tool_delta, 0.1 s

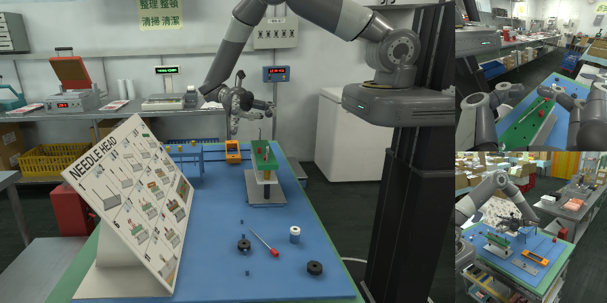R 109 211 857, 61 19 -77, -78 -1 -63, 20, tips 0 -23 158, 30 121 160, 0 21 160, -30 119 162. Base. Camera 458, -1 35 94, 100 3 0

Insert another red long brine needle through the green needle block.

R501504504531493492501t500500500i500504496m500500500r500504496 B500500500
